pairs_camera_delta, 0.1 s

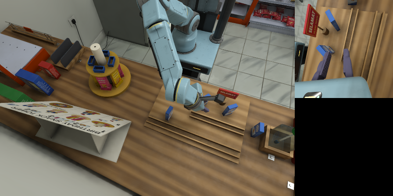R 233 43 678, 69 36 62, -3 88 -48, 34. Base. Camera 1604, -7 -48 -87

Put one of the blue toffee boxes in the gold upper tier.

position x=+25 y=-2 z=-1 rotation rx=-0.9 ry=-5.0 rz=-7.6
